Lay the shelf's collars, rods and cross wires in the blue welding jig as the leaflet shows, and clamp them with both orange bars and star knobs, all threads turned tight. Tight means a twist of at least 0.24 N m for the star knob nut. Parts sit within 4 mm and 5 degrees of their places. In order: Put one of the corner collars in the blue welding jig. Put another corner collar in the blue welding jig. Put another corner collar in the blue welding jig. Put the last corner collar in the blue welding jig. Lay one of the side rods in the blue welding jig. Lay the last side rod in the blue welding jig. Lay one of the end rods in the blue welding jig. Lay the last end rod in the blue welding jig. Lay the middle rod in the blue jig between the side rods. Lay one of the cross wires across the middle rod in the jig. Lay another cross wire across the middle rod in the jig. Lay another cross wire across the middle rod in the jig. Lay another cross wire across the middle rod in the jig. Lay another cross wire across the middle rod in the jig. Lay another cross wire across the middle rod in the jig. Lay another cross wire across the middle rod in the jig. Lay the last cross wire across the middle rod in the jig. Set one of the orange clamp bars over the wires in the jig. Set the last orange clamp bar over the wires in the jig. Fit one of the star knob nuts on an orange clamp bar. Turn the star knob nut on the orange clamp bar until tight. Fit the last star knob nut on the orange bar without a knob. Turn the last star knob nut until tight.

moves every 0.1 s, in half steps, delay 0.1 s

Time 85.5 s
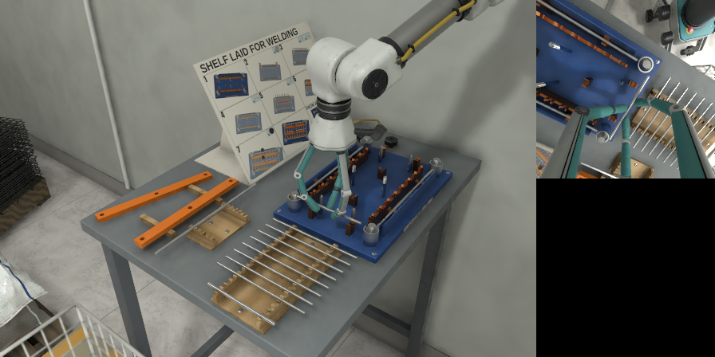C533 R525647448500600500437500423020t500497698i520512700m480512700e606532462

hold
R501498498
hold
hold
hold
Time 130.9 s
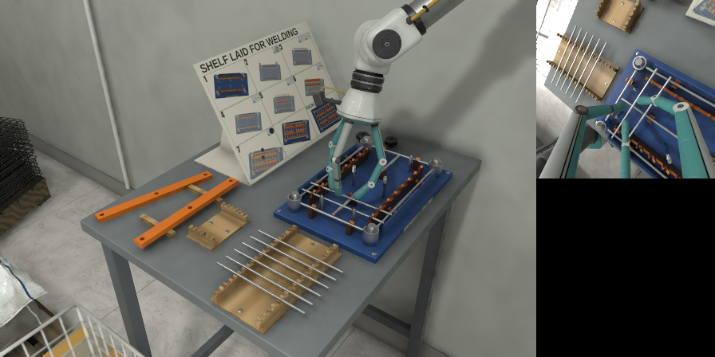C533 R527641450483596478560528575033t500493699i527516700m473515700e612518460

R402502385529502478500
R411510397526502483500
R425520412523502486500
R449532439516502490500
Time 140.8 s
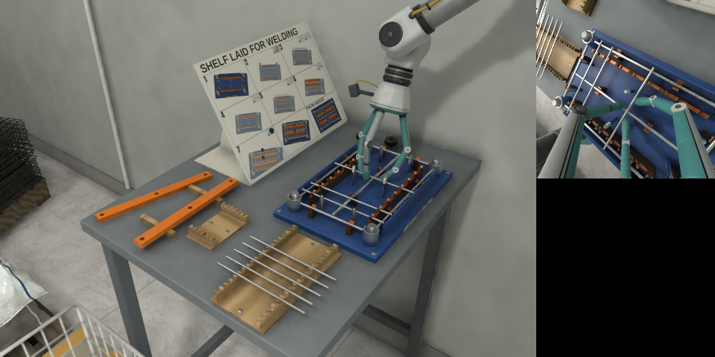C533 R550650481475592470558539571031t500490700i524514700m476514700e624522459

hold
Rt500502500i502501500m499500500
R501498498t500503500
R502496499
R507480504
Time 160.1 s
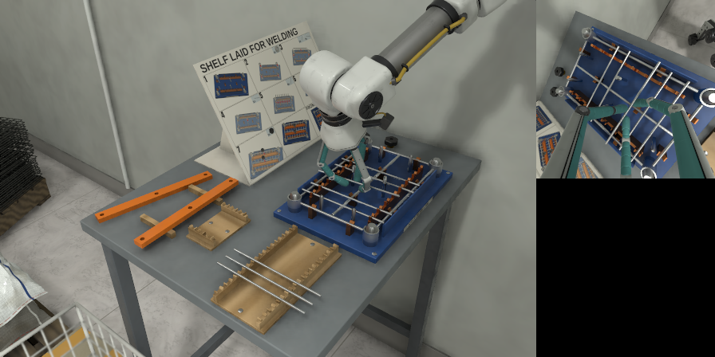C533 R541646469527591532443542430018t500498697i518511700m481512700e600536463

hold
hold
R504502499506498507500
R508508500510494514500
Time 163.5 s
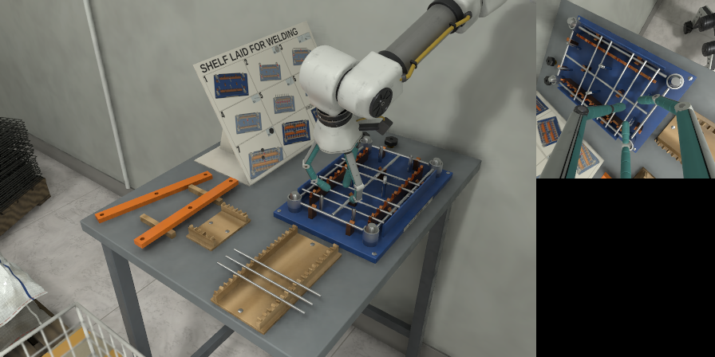C533 R529639452515594529440532427036t500493699i528516700m471517700e596540463

R411492381472502513500
R411496383472500513500
R414500386474500513500e434542486
R418508391476500512500e440540485
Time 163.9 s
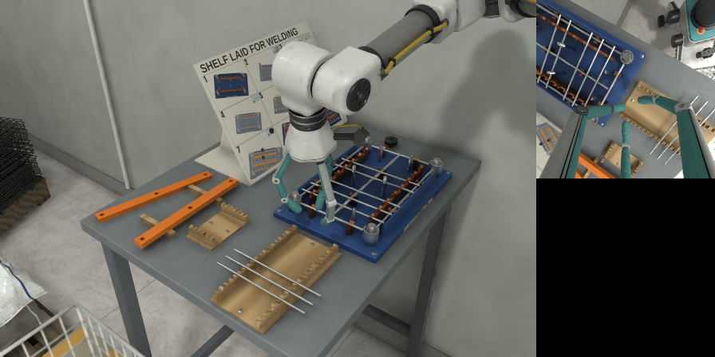C533 R512639431508599514438516423036t500493699i528516700m471517700e586549461

R430520405480500511500
R445536423484500508500
R466544451489500507500
R482546472493502504500
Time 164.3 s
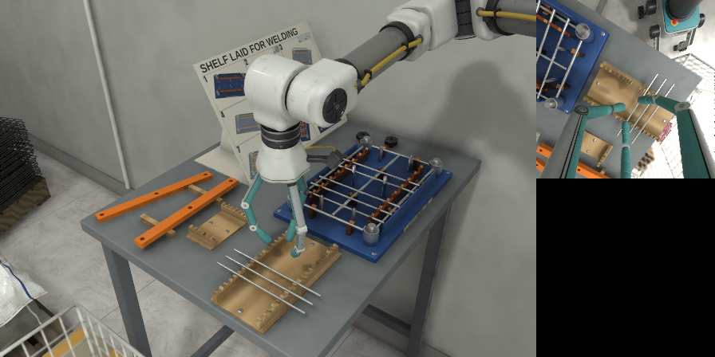C533 R500643415502600502437503422036t500493699i528516700m471517700e576555458

R495532487
R498514494499500502500
R501502498
hold
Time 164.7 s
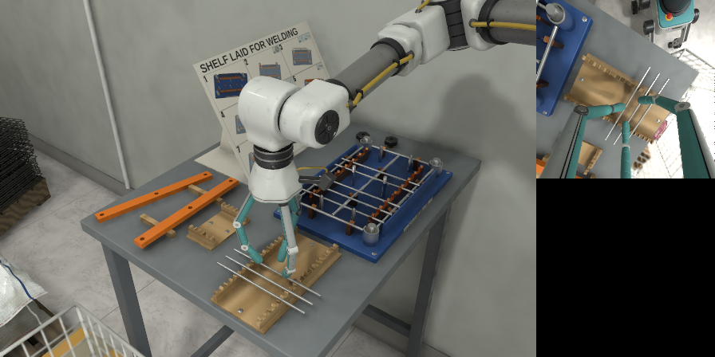C533 R498649413501600500437501423036t500493699i528516700m471517700e575557457

hold
hold
Rt500498500i497498500m503498500
hold
Rm503498500
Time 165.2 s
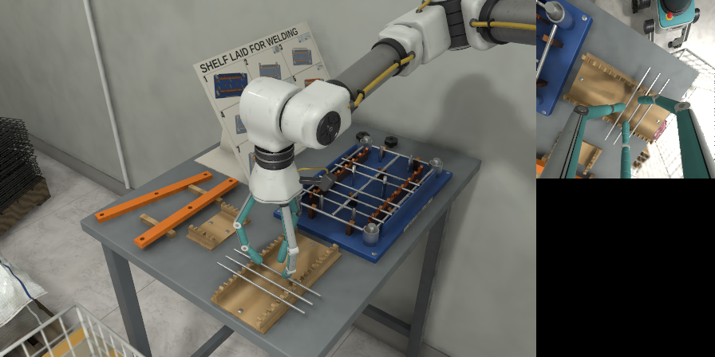C533 R498649413501600500437501422034t500492699i527516700m473516700e575557457

hold
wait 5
R501508498
R501518498
R501526498498500501500
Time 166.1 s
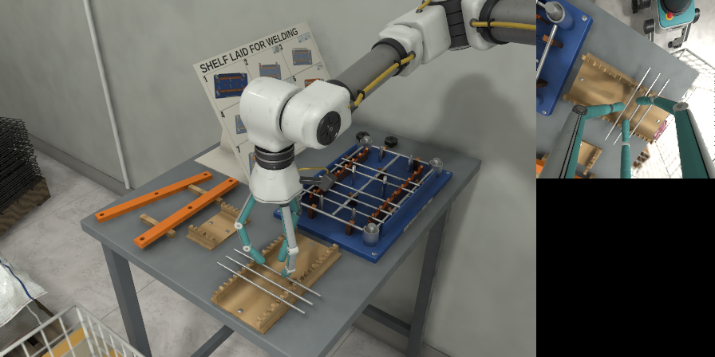C533 R498649413501600500437501422032t500491699i526515700m475515700e575558457

R501526498
R501522498
R501516498
hold
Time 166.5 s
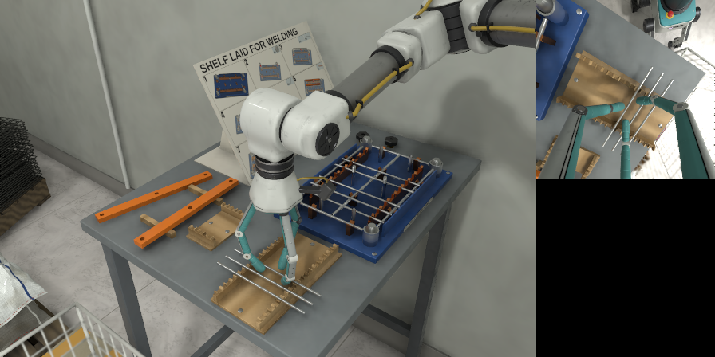C533 R498654412500600499437500422032t500491699i526515700m475515700e575559457

hold
R502498499
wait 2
Rt500505498i498499500m502499500
hold
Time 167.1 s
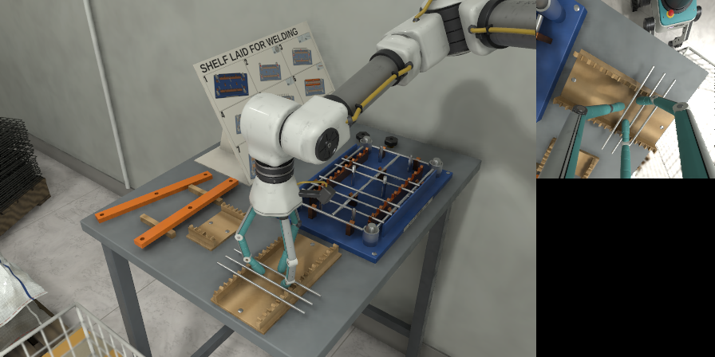C533 R498655413500600499437500422032t500491699i526515700m475515700e575559457

Rt500505498i498499500m502499500
Rt500504499i498499500m502499500
Rt500504499i498499500m502499500
Rt500504498i498499500m502499500
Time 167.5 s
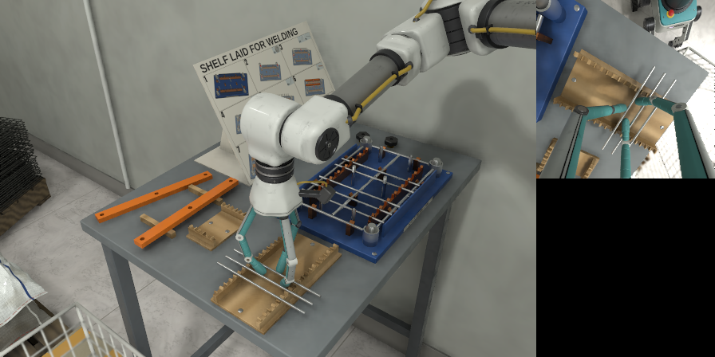C533 R498655413500600499437500422025t500497697i523513700m477513699e575559457

Rt500505498i498499500m502499500
Ri498499500m502499500
Rt500504499i498498500m502499500
Ri498498500m502498500
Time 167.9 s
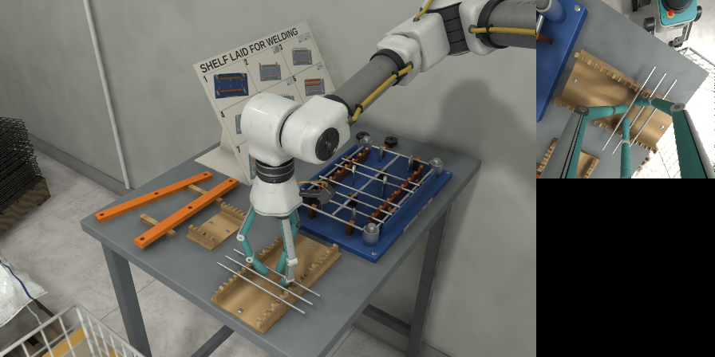C533 R498655413500600499437500422021t500498697i521512700m479512700e575559457

Ri498498500
Ri498498500
Ri498498500m502498500
R501494498i497497499
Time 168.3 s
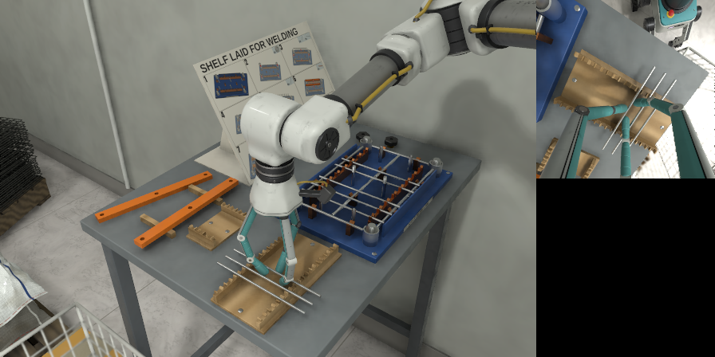C533 R498655413500600499437500422019t500497697i519512700m480512700e575559457

R501482498m502497500
R503466497i497496499m502497500
R507446502502500499500
R513432511504500499500
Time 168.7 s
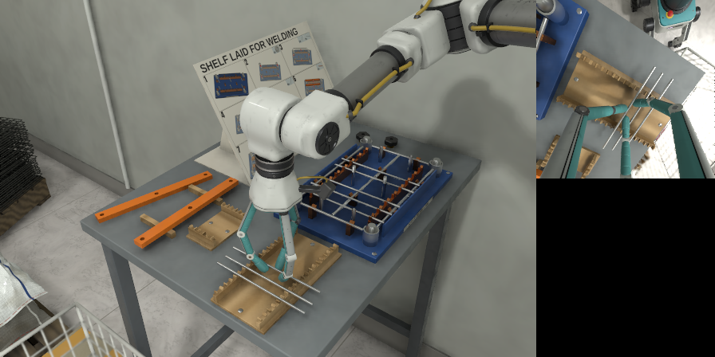C533 R498651413500600499437500422018t500497697i518511700m481511701e576558457

R529434534505500497500
R550444557509502494500
R573464582512502491500
R586476601515500488500
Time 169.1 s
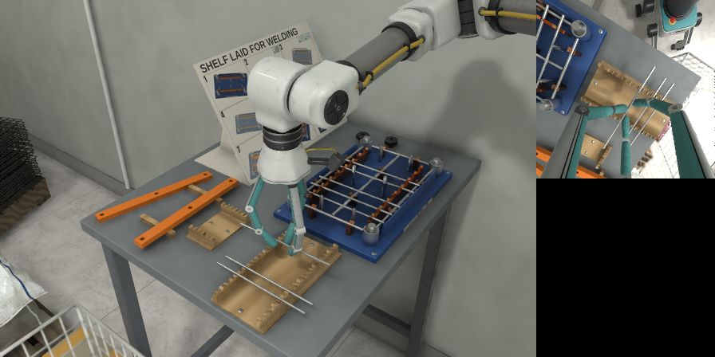C533 R505641421503600504437505423018t500497697i518511700m481511701e583550460

R595488612519500485500
R597494617520500482500
R599498617520500482500
R599498617520500482500
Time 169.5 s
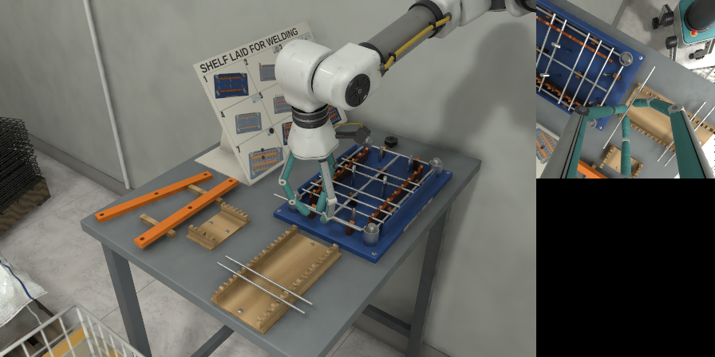C533 R522640442512598515438519424018t500497697i518511700m481511701e595541463

R599498617521500484500
R596498615521500484500e558456499
R592506608517500487500
R582514599515500488500
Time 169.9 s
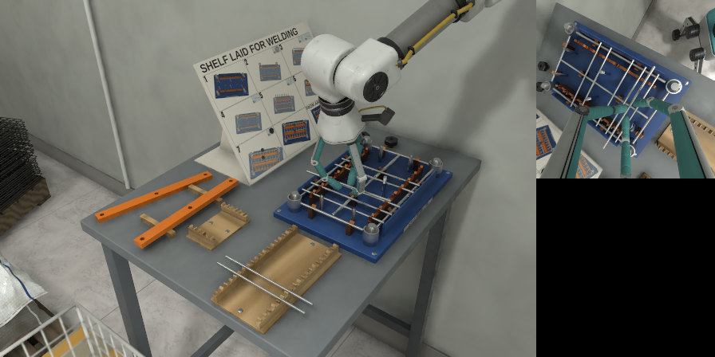C533 R539640463521594525440533427018t500497697i518511700m481511701e605532462

R562528571
R538536544507500494500
R519528518
R506512507504500499500
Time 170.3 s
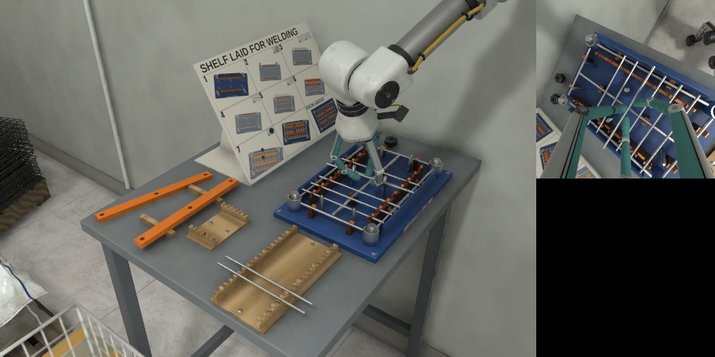C533 R547646473525592529442539429018t500497697i518511700m481511701e607530462

hold
hold
hold
R503504497503500503500
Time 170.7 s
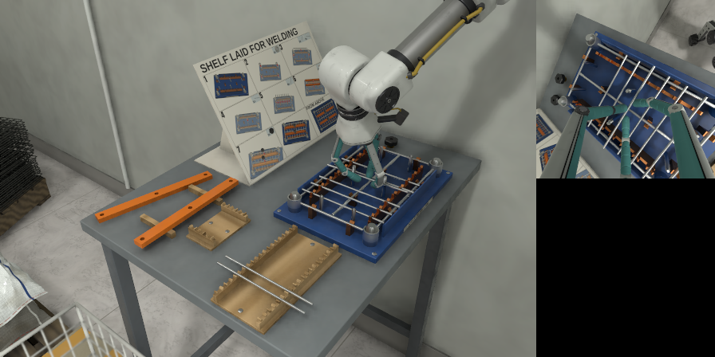C533 R548646473525592530442539429018t500497697i518511700m481511701e607530462

R504510499
R504514499503500503500
R502514499
R501512498
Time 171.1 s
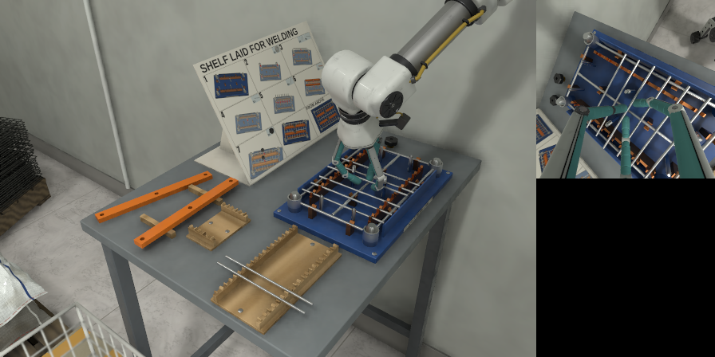C533 R548648474524592532441539430018t500497697i518511700m481511701e607530462

R501508498
hold
hold
hold
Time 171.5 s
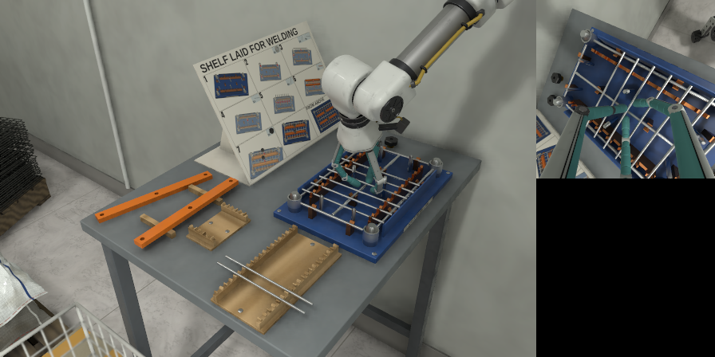C533 R548650474523592532441539430018t500497697i518511700m481511701e606531462

Rt500495502i502501500m497501500
Rm498501500
Rt500495502
Rt500495502i502501500m498502500
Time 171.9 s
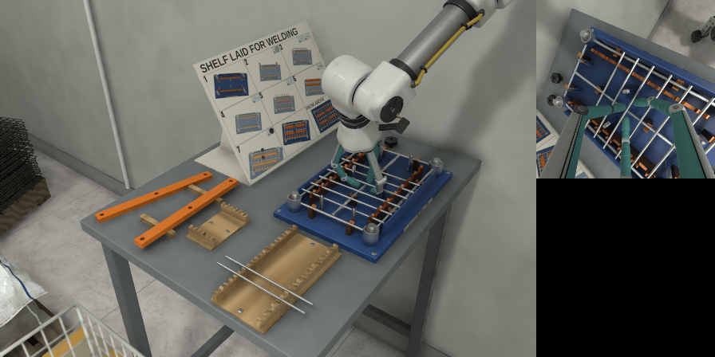C533 R548650474523592532441539430024t500492699i520512700m479512701e606531462

Rt500497501i502501500m497502500
Ri502501500
Ri503501500m498501500
Rt500502500i502501500m498501500
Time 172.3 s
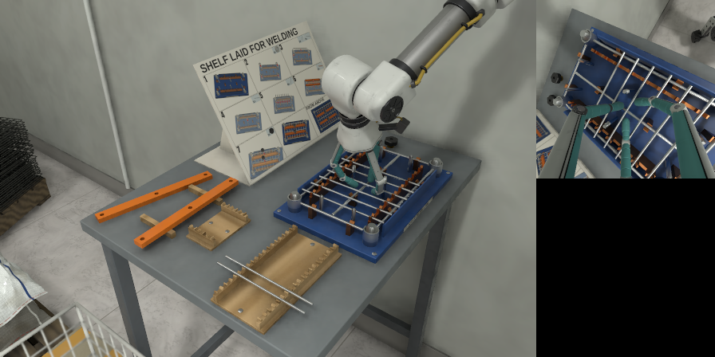C533 R548650474523592532441539430030t500490700i523513700m476514701e606531462

R501498498t500503499i502501499m498500499
Ri502501499m498500499
Rt500502500i502501500
Rt500501500i503502500m499501499
Rm499501500
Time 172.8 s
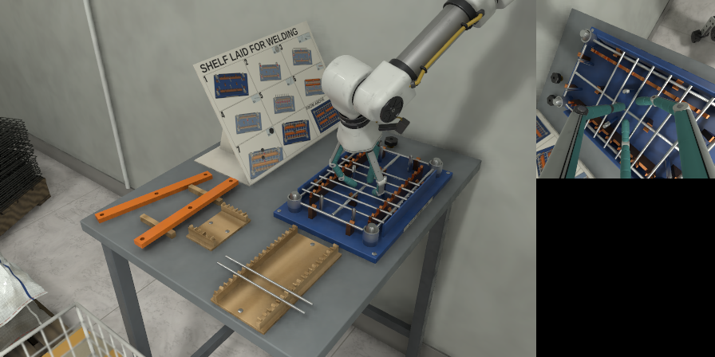C533 R548650474523592532441539430032t500493700i526515699m474515699e606531462

R501494496i501501500
R495482489
R486468477499500502500
R470452458497500505500
R455446439493500506500
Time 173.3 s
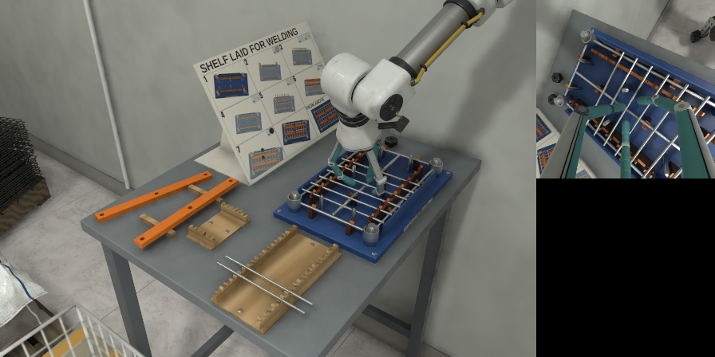C533 R546647471523592531441539429033t500493699i527516699m473516700e607530462

R437450417489500507500
R423460402486500508500
R412474393484498510500
R407484388483500513500
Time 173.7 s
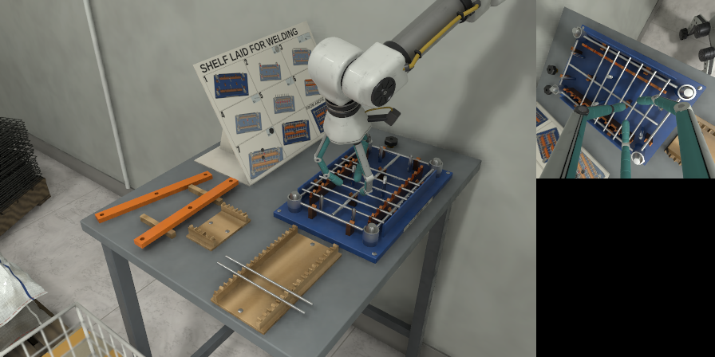C533 R535639457519595525439531427033t500493699i527516699m473516700e601535463

R406492386481500513500
R406494384481500513500
R406496386481500513500
R406498384481498513500
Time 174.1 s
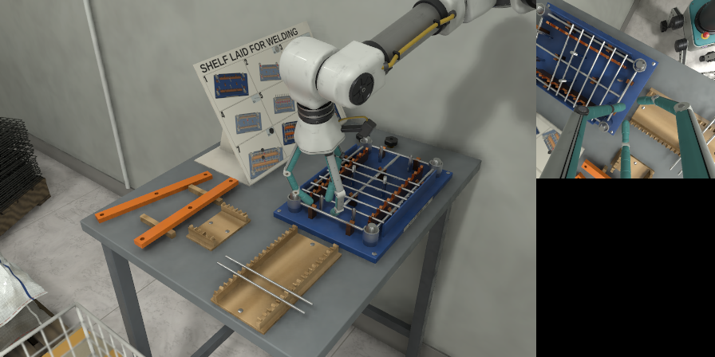C533 R517639438511598515438519424033t500493699i527516699m473516700e589545462

R407500388481500515500
R412506391483500513500e428548477
R423518404487500512500
R438532421490500509500
